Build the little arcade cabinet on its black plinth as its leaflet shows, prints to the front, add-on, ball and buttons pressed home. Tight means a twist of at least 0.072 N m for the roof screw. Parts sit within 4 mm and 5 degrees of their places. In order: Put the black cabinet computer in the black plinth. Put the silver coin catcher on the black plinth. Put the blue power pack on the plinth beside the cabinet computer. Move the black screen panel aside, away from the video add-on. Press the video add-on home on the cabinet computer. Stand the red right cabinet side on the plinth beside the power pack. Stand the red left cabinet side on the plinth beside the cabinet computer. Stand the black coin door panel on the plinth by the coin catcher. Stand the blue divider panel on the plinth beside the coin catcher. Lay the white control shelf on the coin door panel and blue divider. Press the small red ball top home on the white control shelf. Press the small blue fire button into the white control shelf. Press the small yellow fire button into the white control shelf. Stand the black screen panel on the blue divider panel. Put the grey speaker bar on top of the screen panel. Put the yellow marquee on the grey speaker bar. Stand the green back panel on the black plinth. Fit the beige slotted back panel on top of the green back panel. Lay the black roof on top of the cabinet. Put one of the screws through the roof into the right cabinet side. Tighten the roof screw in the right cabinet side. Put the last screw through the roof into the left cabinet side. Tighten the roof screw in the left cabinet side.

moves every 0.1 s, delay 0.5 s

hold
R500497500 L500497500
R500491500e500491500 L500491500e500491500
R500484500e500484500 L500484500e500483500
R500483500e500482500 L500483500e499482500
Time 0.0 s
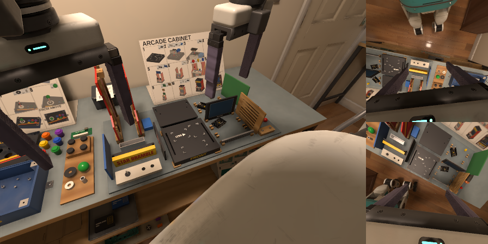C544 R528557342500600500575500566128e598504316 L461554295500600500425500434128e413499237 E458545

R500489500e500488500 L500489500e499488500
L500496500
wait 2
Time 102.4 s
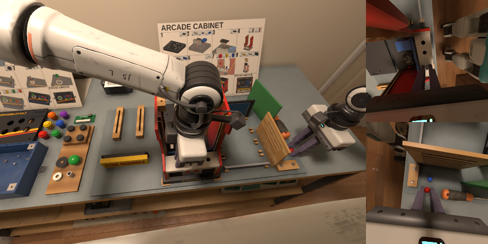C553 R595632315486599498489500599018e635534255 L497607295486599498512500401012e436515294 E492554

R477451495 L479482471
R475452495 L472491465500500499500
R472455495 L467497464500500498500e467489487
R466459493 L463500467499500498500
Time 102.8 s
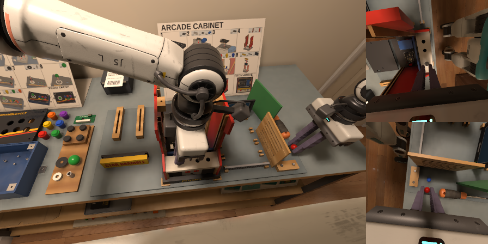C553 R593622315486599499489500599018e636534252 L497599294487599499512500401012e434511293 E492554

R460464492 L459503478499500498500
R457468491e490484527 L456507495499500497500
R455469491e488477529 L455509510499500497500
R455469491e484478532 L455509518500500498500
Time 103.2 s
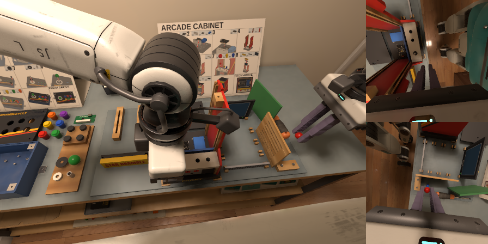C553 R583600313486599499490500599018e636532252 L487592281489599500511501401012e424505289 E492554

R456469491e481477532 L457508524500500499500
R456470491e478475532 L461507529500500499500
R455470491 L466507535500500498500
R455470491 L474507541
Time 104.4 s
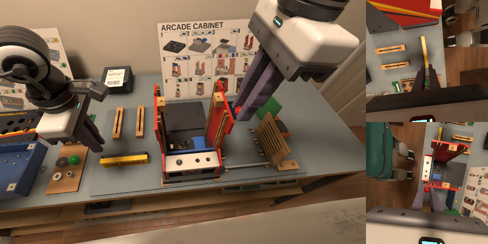C553 R525560301487599498489500599018e610504289 L443599304500600499510499401012e380516264 E492554

R475545495e472514517
R481539496e476511512
R487530497e483512509
R492521499
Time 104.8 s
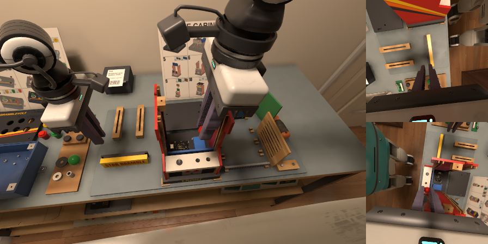C553 R509575297487599498489501599018e594503299 L442600309500600499510499401012e382517266 E492554

R495512500
hold
R500501500
hold
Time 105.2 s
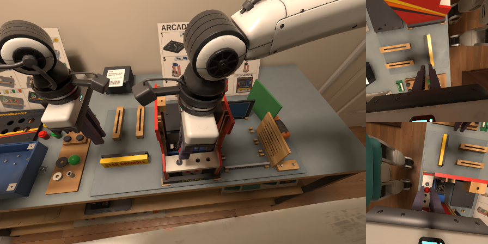C553 R499593295487599498489501599018e582509306 L442600309500600500510500401012e382517266 E492554

hold
hold
hold
hold
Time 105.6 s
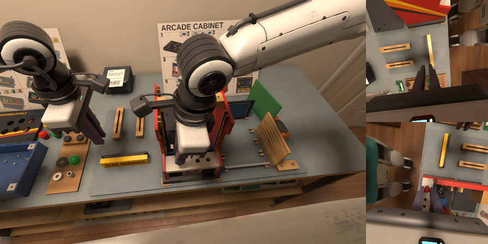C553 R497598295486599498489500599018e578512308 L442600309500600500510500401012e382517266 E492554

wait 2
R501503501
R501506502
R501508501501500500500
R500508500
R500507500
R500506500
hold
R500501500
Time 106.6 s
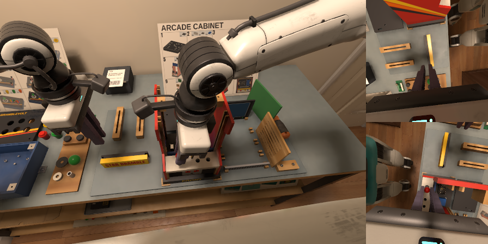C553 R497599295486599498489500599018e579513308 L442600309500600500511500401012e382517266 E492554

hold
hold
R500504500
R500509500
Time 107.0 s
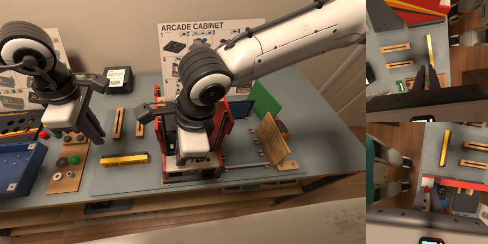C553 R497602295486599499489499599018e578515309 L442600309500600500511500401012e382517266 E492554

R500510500
R501511500
R501512500
R501509500
R501503500 L500500501
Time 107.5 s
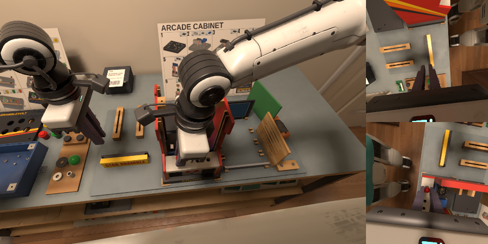C553 R497603295486599499489499599018e578515309 L442600309500600500511500401012e382517266 E492554

R501497500
R501494500
R500493500
R500495500
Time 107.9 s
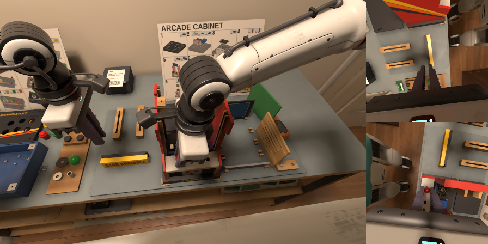C553 R497605295485599500489499599019e578517310 L442600309500600500511500401012e382517267 E492554

hold
hold
hold
R500504500
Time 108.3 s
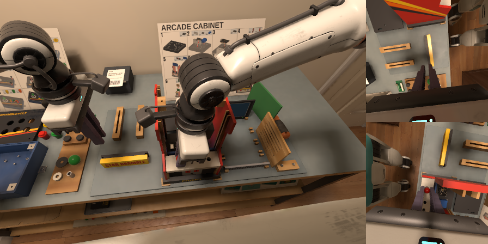C553 R498604295486599499489500599018e578516309 L442600309500600500510500401012e382517266 E492554

R500507500500500500510
R500505500500500500508
Re500498500
hold
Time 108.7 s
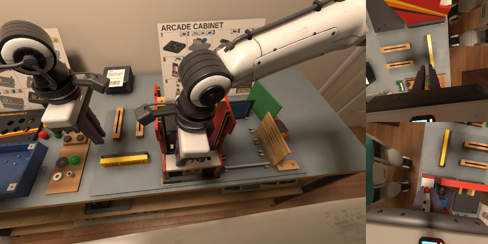C553 R498602295486599499489499599018e578515309 L442600309500600500511500401012e382517266 E492554

hold
hold
R500496500
R502478501
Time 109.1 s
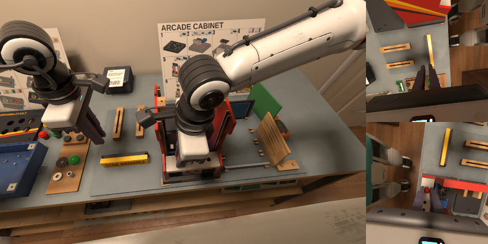C553 R498604295486599499489500599019e578517309 L442600309500600500510500401012e382517266 E492554

R505458501
R514451503500499499500e518476487
R523453505500498497500e523476484
R527454505500497497500e525479482
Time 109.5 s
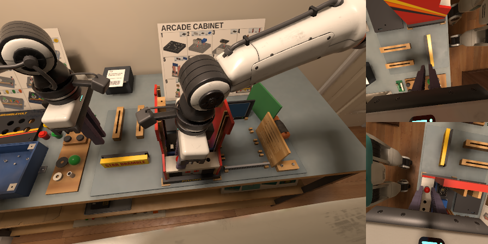C553 R498604295486599499489500599026e578516309 L442600309500600500511500401012e382517266 E492554

R528455506501497497500
R528455506501498497500
R530458506500498497500
R539473509500497496500
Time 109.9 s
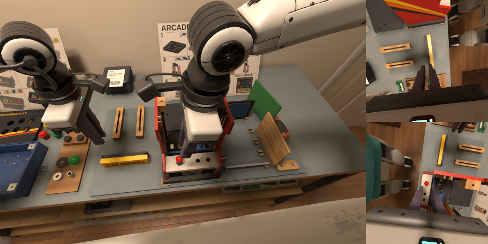C553 R502587296487599499488499599026e583508306 L442600309500600500510500401012e382517266 E492554

R548492511501496495500
R551507511501495494500e533513481
R550517511501496494500e532516480
R547524511501496495500
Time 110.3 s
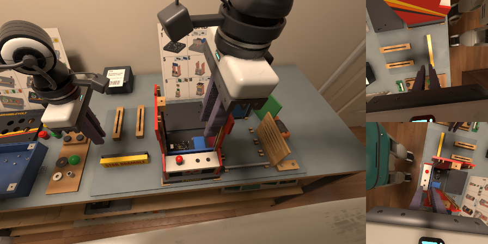C553 R514566299490600501485498599026e594501298 L442600309500600500510500401012e382517266 E492554

R546529510501496495505
R545531510501496495500
R545530510501497495500
R545530510501497495500
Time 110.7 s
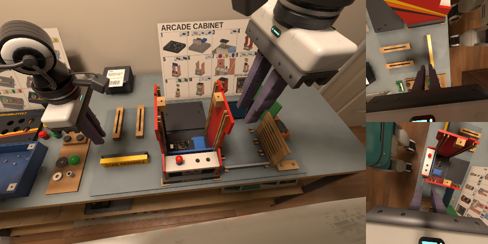C553 R534564303497600502478498598026e608504289 L442600309500600500511500401012e382517266 E492554

R544530510501496495500
R544530510501496495500
R543531510501497496500
R536535508501497496500
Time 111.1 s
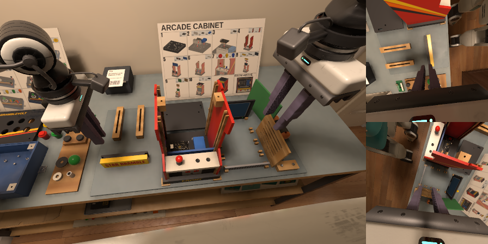C553 R554576308503600503472498596031e621515280 L442600309500600500510500401012e382517266 E492554

R528539506501498497500
R517544505501499498500
R508546503e498504501
R502541501501499499500
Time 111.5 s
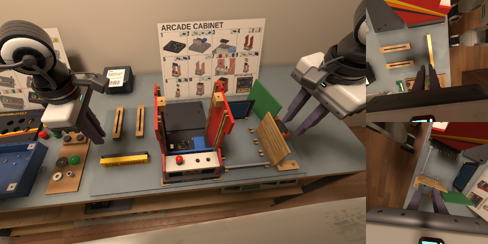C553 R574590312509600504467499594031e630524269 L442600309500600500510500401012e382517266 E492554

R501533500
R500524499
R499514500
R499506500
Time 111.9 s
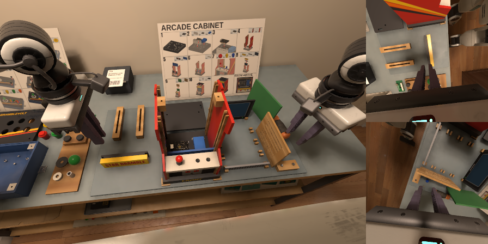C553 R585608315513599504465500594031e633530263 L442600309500600500511500401012e382517266 E492554

R500502500
hold
hold
R501509501
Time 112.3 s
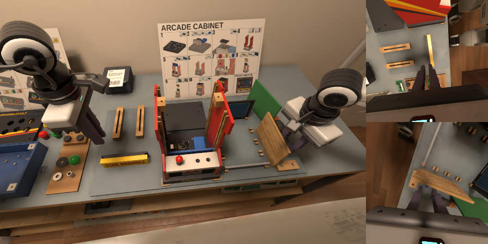C553 R585622315513599505464500593031e632532266 L442600309500600500511500401012e382517266 E492554

R502518502
R501516501
R500508501
R500503500
hold
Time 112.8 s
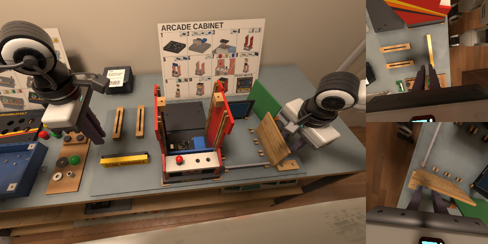C553 R585623315513599505464500593031e632532266 L442600309500600500510500401012e382517266 E492554

hold
R500500500500500500468
hold
hold
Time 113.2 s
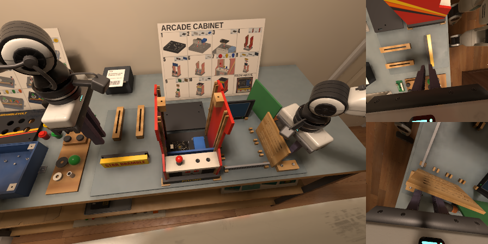C553 R586629315513599505464500593031e631533268 L442600309500600500510500401012e382517266 E492554

hold
hold
hold
hold
hold
